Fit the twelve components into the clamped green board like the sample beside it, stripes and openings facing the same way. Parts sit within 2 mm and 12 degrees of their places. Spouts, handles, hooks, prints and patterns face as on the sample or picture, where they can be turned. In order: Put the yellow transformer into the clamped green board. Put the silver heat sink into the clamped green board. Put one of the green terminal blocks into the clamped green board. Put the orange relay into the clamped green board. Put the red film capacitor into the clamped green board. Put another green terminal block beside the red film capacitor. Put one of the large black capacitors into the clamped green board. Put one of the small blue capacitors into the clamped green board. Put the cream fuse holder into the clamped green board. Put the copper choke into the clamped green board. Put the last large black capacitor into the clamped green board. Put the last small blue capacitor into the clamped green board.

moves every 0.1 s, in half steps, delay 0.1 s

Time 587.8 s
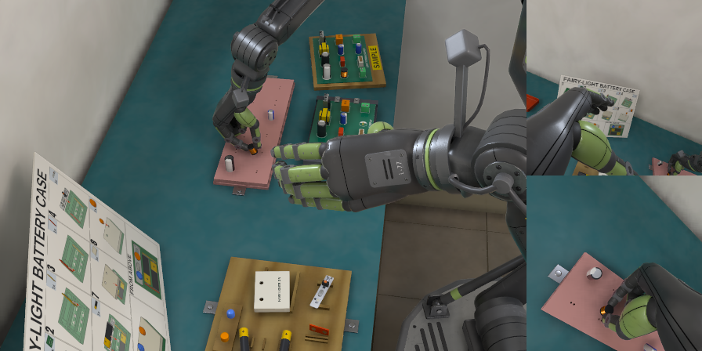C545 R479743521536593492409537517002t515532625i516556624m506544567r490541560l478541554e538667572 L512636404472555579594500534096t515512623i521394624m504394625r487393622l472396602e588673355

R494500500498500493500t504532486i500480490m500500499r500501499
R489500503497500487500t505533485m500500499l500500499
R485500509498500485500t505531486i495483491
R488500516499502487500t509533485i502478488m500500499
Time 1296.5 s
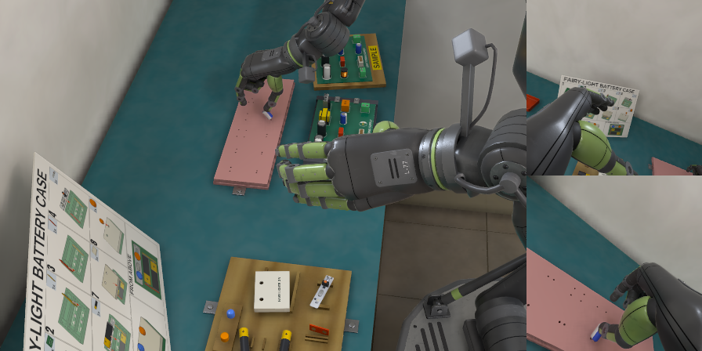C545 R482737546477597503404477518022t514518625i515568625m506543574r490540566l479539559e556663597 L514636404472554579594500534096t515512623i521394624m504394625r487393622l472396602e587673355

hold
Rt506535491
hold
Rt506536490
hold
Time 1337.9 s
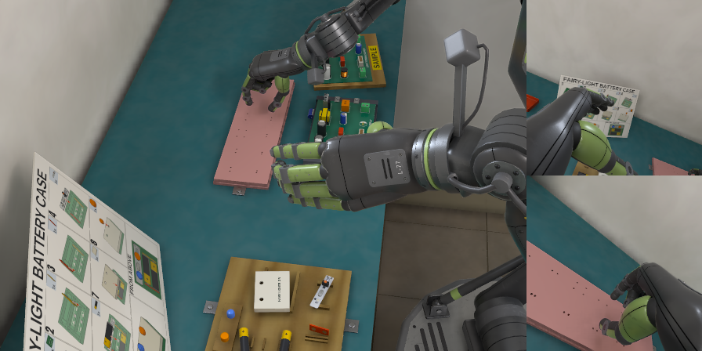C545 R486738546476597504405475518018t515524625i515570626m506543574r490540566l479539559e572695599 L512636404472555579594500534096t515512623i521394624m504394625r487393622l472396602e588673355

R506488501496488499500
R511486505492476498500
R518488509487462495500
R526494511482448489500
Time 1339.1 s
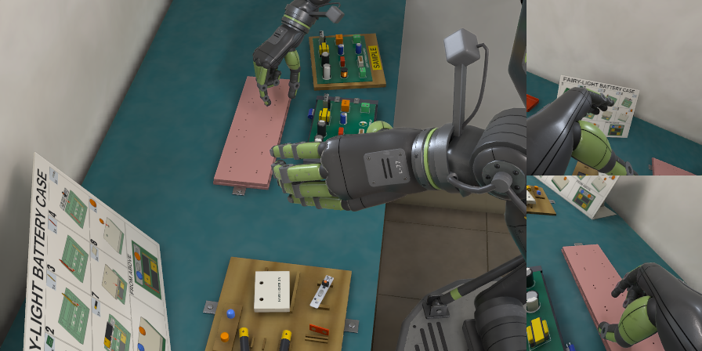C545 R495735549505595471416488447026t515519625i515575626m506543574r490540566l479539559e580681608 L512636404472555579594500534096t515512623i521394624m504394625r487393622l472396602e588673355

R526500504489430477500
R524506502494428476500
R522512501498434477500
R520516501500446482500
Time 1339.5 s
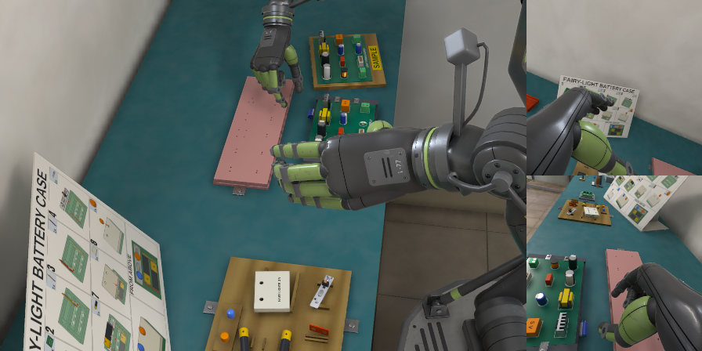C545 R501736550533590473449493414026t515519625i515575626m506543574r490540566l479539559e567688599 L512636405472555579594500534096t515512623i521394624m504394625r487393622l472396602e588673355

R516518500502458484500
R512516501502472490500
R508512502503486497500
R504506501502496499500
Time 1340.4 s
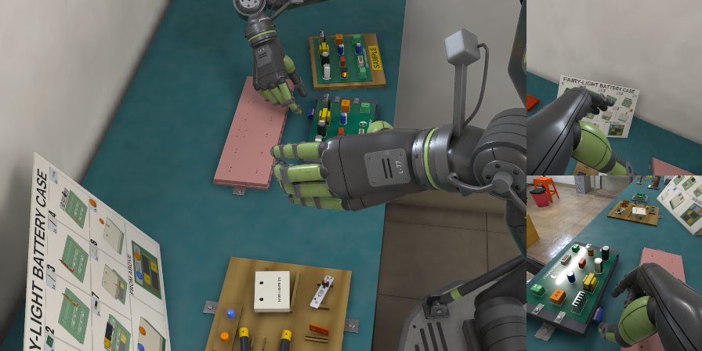C545 R505741551551585488480498402026t515519625i515575626m506543574r490540566l479539559e555690588 L512636404472555579594500534096t515512623i521394624m504394625r487393622l472396602e588673355

R513514499t500503500i500498500r500499500
R516520500i500499500r500499500
R516522500r500500501
R517520498r500501500
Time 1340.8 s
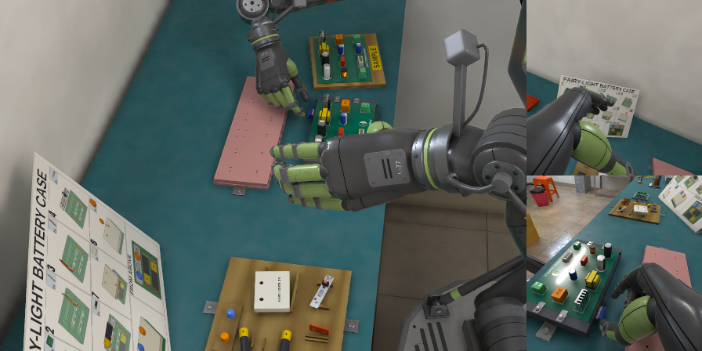C545 R507744550551585488480499402020t515522625i515573625m506543574r490540566l479539559e557692588 L512636404472555579594500534096t515512623i521394624m504394625r487393622l472396602e588673355

R515516498
R511512499
R506506501
R504502501
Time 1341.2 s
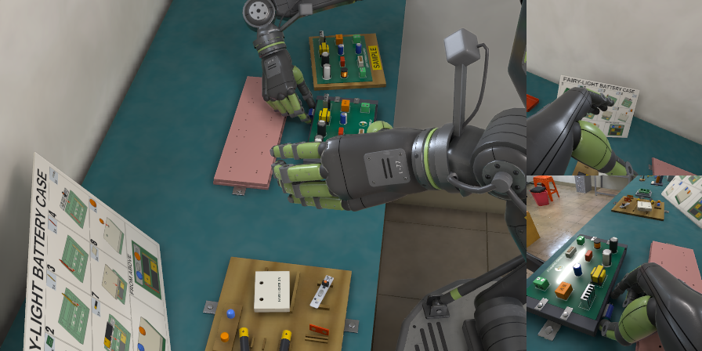C545 R509748550551585488480499402021t515522625i516572625m506543574r490540566l479539559e559694589 L512636404472555579594500534096t515512623i521394624m504394625r487393622l472396602e588673355

hold
Rt500499500
hold
Rt500504500i500497500
Rt500505500i500495500
R504502501
Rt500506500i500495500
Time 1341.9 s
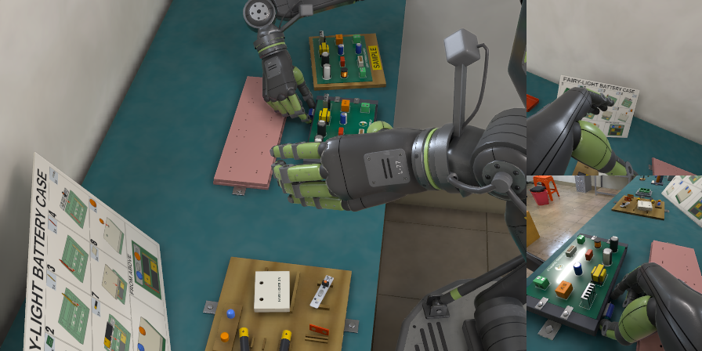C545 R510748550551585489480499402019t515523625i516570625m506543574r490540566l479539559e559694589 L512636404472555579594500534096t515512623i521394624m504394625r487393622l472396602e588673355

R502502499t500507500i500495500
Rt500507499i500495500
Rt500508499i500495500
Rt499509499i500495500
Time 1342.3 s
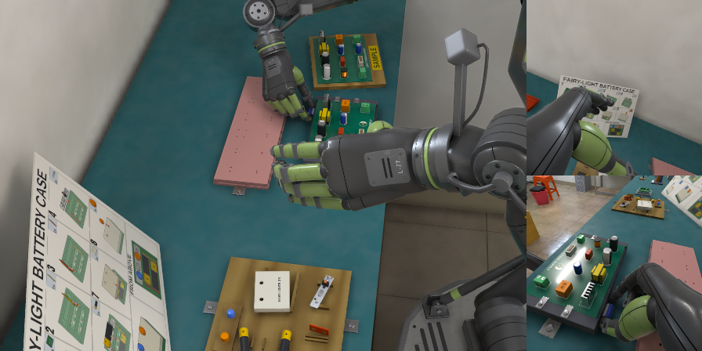C545 R509748551551585489480499402014t516525625i516564626m506543574r490540566l479539559e559693589 L512636404472555579594500534096t515512623i521394624m504394625r487393622l472396602e588673355

Rt499506499i500497499
R502500499t500509498i501494498m500500497r500500497l500501498
R500496500
R494490500t500510498i501493499m500500497r500500497l501500497
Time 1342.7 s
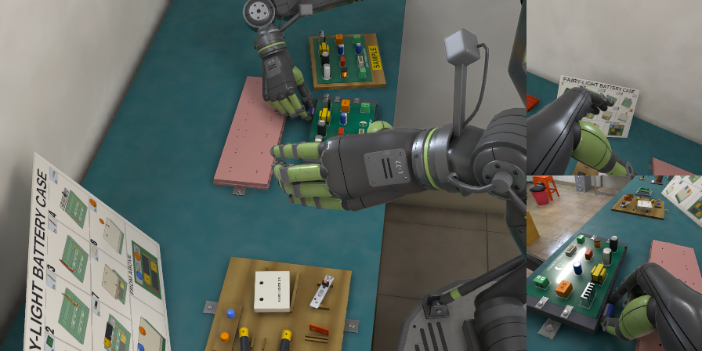C545 R509748551551585489480499402010t516528625i516562625m506543574r490541566l479539559e559693589 L512636404472555579594500534096t515512623i521394624m504394625r487393622l472396602e588673355

R490482500t500507498i500494499m500500497r500500497l501500498
R487478501t500506499m500500497l500500498
R485478502i500494498r500501498
R487480503i501494498
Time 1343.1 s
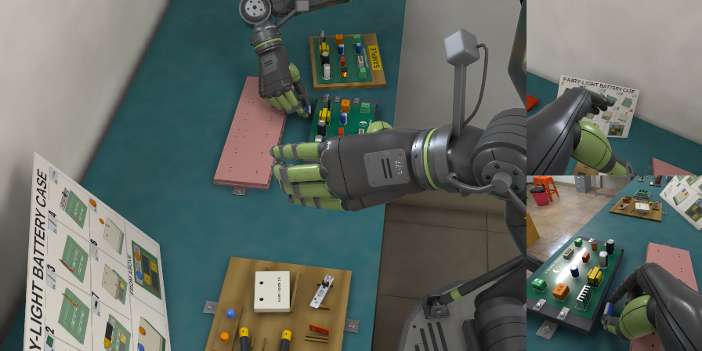C545 R507745551551585488480499402008t515530625i515562626m506544569r490540562l479540556e557692588 L512636404472555579594500534096t515512623i521394624m504394625r487393622l472396602e588673355

R491484504
R495490503
hold
hold
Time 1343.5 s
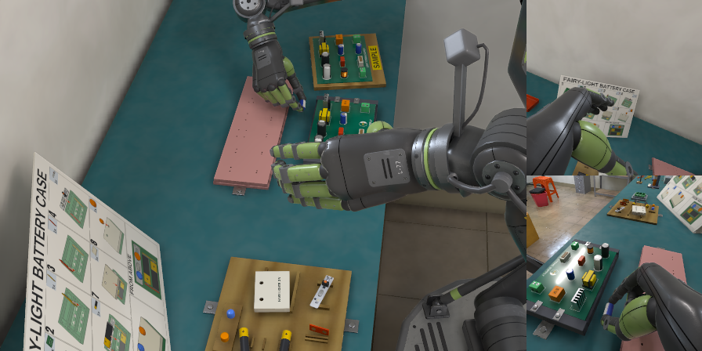C545 R505742551551585488480498402008t515529625i516562626m506544568r490541561l478540555e555691587 L512636404472555579594500534096t515512623i521394624m504394625r487393622l472396602e588673355

R498496501
R493494502500500502500
R481494503499500504500
R470494505499500506500
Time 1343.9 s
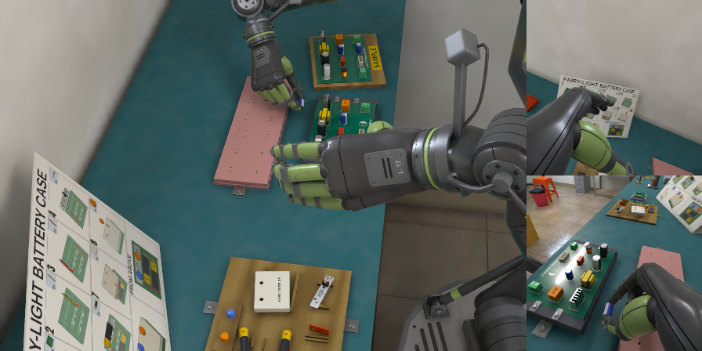C545 R504742551550586488480498402008t515529625i516562626m506544568r490541561l478540555e554691586 L512636404472555579594500534096t515512623i521394624m504394625r487393622l472396602e588673355

R464496505498500508500
R461498507498500508500
R463502507498500508500
R470504505500500508500
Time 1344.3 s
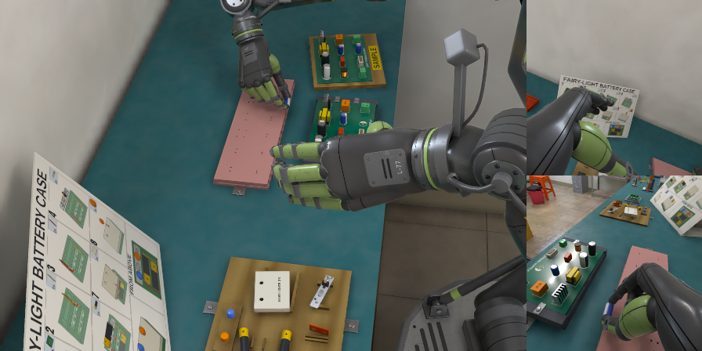C545 R496741553546588487480496402008t515529625i516562626m506544568r490541561l478540555e548689579 L512636404472555579594500534096t515512623i521394624m504394625r487393622l472396602e588673355

R481508503
R489510503
R498508501500500502500
R502504500
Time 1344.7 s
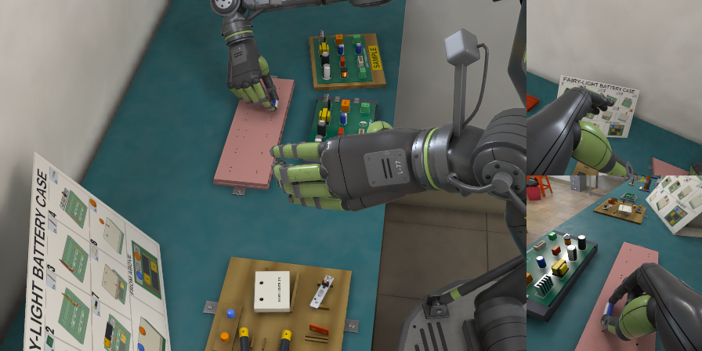C545 R491744553543589487480495402008t515529625i516562626m506544568r490541561l478540555e542687570 L512636404472555579594500534096t515512623i521394624m504394625r487393622l472396602e588673355

R504502501
hold
hold
hold
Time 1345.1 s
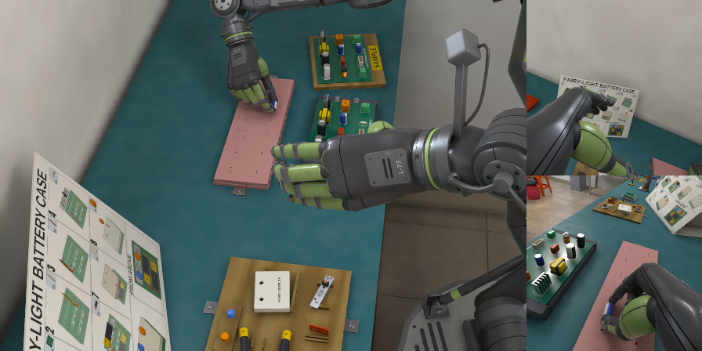C545 R490744553543589486480495402008t515529625i516562625m506544568r490541561l478540555e541687570 L512636404472555579594500534096t515512623i521394624m504394625r487393622l472396602e588673355

Rt500503499i500497499
R504498501t499500500i500501500
Rt500498500i500502500
Rt500496500i500504500
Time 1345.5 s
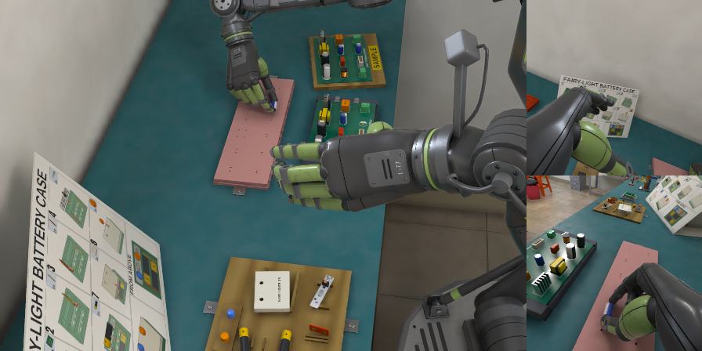C545 R490744553543589487480495402010t515529625i515563626m506544568r490541561l478540555e542687570 L512636404472555579594500534096t515512623i521394624m504394625r487393622l472396602e588673355

R504496501t500490500i500510500m500500502r500500501l500500501
Rt500490499i500512499r500500502l500500502
R502490500t500493499i500507500m500500502l501499503
R502486499t500499499i499502500m500500504r500500502
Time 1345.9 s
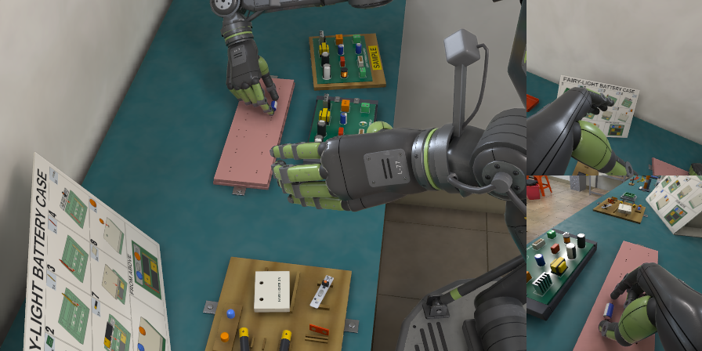C545 R490744553543589487480495402024t515520625i516573625m506543570r490541562l478540556e542687571 L512636404472555579594500534096t515512623i521394624m504394625r487393622l472396602e588673355

R502478499t500502500r500500502l500500502
R504476501500502500500r500500502l500500502
R503476503499508498500i500499500r500500502
R503482503499518496500
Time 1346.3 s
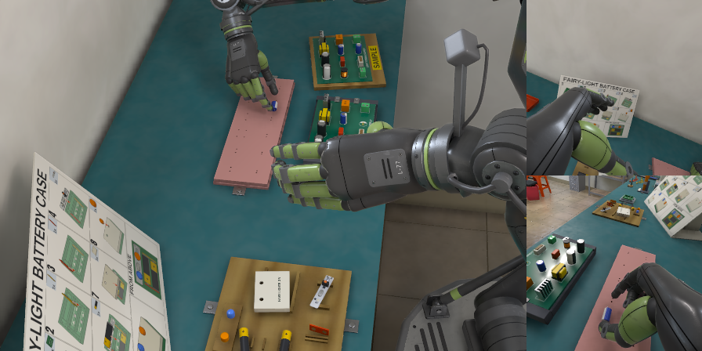C545 R490740553543589486480495402023t515520624i515574625m506543573r490541564l478539559e543686574 L512636404472555579594500534096t515512623i521394624m504394625r487393622l472396602e588673355

R503490505498532493500m500500501r500499501
R506498510498546491500e547514561
R505500512495558488500e565512570
R507500512493566488500
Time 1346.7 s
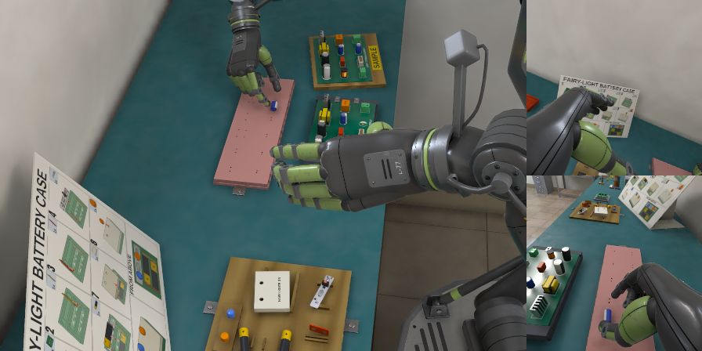C545 R490738554542587473453496412022t515521624i515573625m506543574r490540566l478539560e550688583 L512636404472555579594500534096t515512623i521394624m504394625r487393622l472396602e588673355

R507500512491574487500
R507498512488578489500
R509498513486578490500
R510500511486576490500
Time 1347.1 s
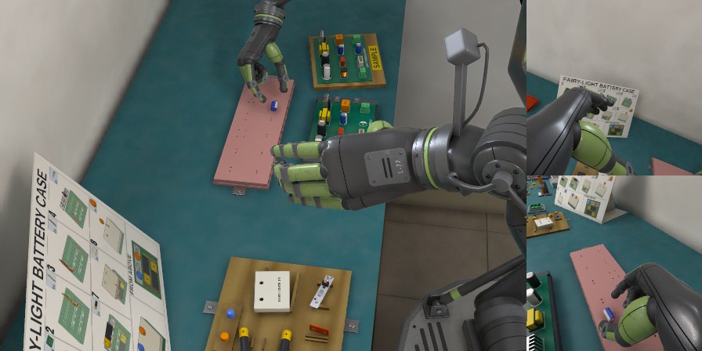C545 R491738556528580447414496449022t515521624i515573625m506543574r490540566l478539560e568690599 L512636404472555579594500534096t515512623i521394624m504394625r487393622l472396602e588673355

R508500508485572492500
R508500508486564497500e559460537
R506502508490552498500
R505504505492540498500
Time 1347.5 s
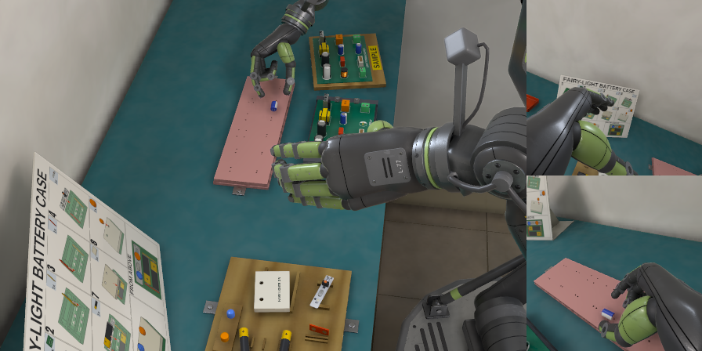C545 R492738558501573431400498497022t515521624i515573625m506543574r490540566l478539560e585684609 L512636404472555579594500534096t515512623i521394624m504394625r487393622l472396602e588673355

R502502500494526500500
R502502500498512501500
hold
hold
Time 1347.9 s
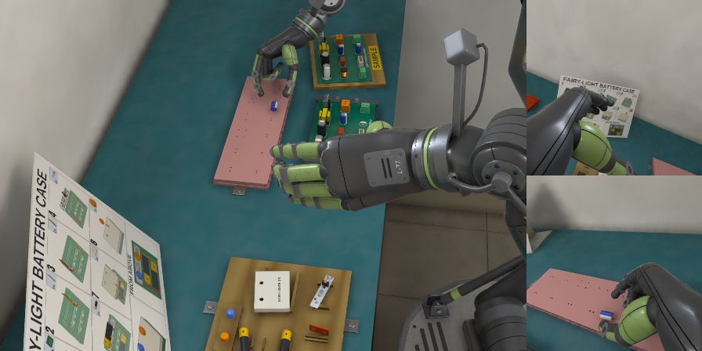C545 R491739558490570430401498513022t515521624i515573625m506543574r490540566l478539560e588681611 L512636404472555579594500534096t515512623i521394624m504394625r487393622l472396602e588673355

R502498500500500500500
hold
Rt500505500i500495500
R501506496
R501516494i500495500
R502522492500498500500t500504500i500495500
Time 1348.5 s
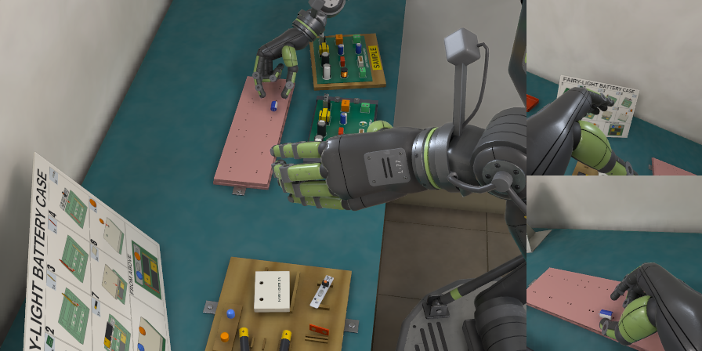C545 R491740558490570430401499513016t515525624i515569625m506543574r490540566l478539560e588681611 L512636404472555579594500534096t515512623i521394624m504394625r487393622l472396602e588673355

R501520494t500504500i500495500
R501514494502498500500i500495500
R501506496t499504500i500494500
R500502498t499504500i500494500
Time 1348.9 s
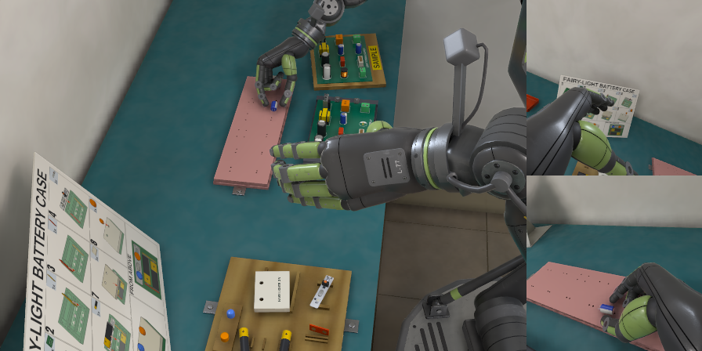C545 R491744557491571430401499511010t516529624i515564626m506543574r490540566l478539560e587684610 L512636404472555579594500534096t515512623i521394624m504394625r487393622l472396602e588673355

Rt499504500i500494500
Rt499505500i501494500
Rt499505500i501494500
Rt499503500i501495500
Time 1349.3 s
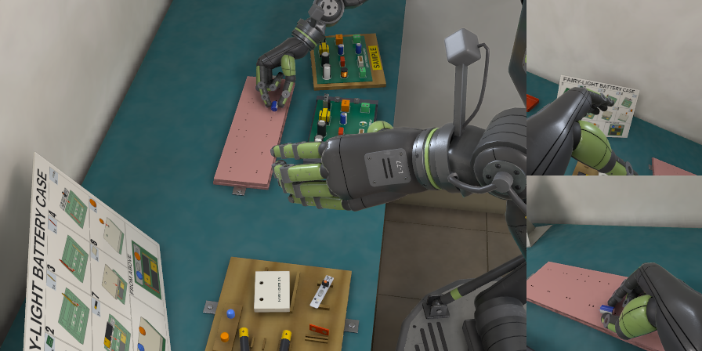C545 R491744557491571430401498511003t516532625i516558626m506543574r490540566l478539560e587684610 L512636404472555579594500534096t515512623i521394624m504394625r487393622l472396602e588673355

R502498499t499505498i501495498m500500499l500500499
R502494499t499508497i501492496m500500497r500500497l501500497
R502484500t500508497
R502470500t501508498i501493498m500500497r500500497
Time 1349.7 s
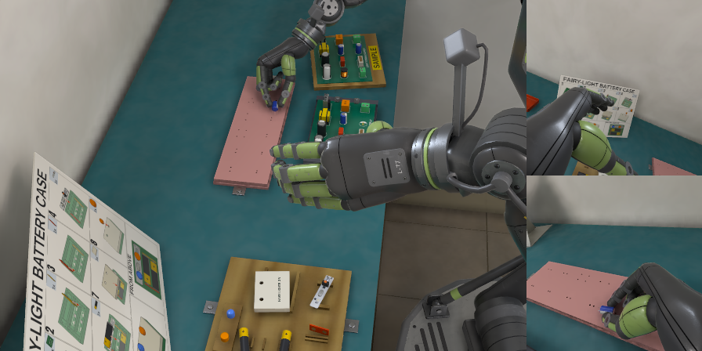C545 R491744557491571430401499511001t515533624i516556625m506543573r490540564l479539558e587684610 L512636404472555579594500534096t515512623i521394624m504394625r487393622l472396602e588673355

R504460499502496500500t501507499i501494499m500500497r500500497l500501498
R512456495508488500500m500500497
R517456490516482500500t501506499i501493498r500501498
R524460487525472500500
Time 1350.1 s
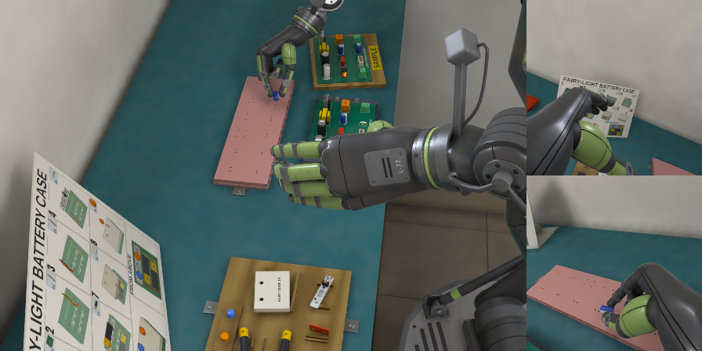C545 R493736556495574433400498506001t515534625i516557626m506543569r490540561l479540555e588680611 L512636405472555579594500534096t515512623i521394624m504394625r487393622l472396602e588673355

R529468482533464502500
R536478478538458505500
R544488474543452509500t501507498i501492498m500500499l500500499
R550494471546446514500t501508498m500501498r499501499
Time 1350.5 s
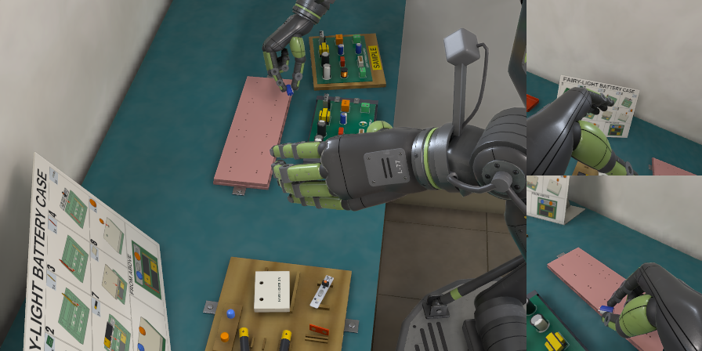C545 R499731553507587450402498482001t516533625i516556626m506543569r490541561l479540555e587675612 L512636404472555579594500534096t515512623i521394624m504394625r487393622l472396602e588673355

R555496468547442520500t501509497i501491497r499501498l500501498
R557496469547438526500i502490496m500501498
R562496468546436532500i502490497m500500498r500501498l500501498
R565498469540438537500t501508498i501492498
